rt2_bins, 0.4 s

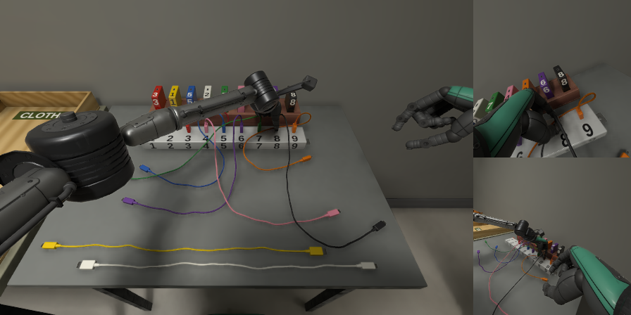R 422 -308 235, 3 58 -81, 91 33 27, 13, tips 15 27 124, 15 66 125, 6 44 74, -10 41 66, -21 39 59. L 644 -116 72, 4 -29 -96, -100 -4 -3, 4, tips 15 -33 124, 15 -60 126, 6 -45 62, -10 -43 56, -22 -41 51. Base. Head 0 44. Camera 123 0 520, 65 0 -76, 0 -100 0

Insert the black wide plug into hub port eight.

0 128 128 128 128 128 128 221 128 128 128 128 128 128 128 128 128 128 128 128 128 128 128 128 128 122 129 128 118 255 130 115 120 131 140 118 128 128 129 128 128 128 128 128 128 128 128 128 128 128
